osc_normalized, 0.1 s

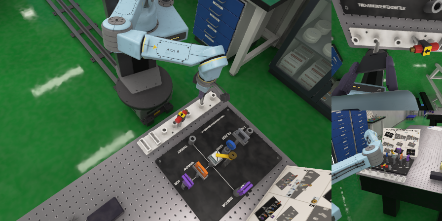R 627 34 138, 0 0 -100, 51 -86 0, 59. Camera 1010 -309 860, -44 22 -87, 40 92 3

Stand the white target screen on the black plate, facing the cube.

[0.032, -0.014, 0.006, 0.001, 0.000, 0.206, -0.38]
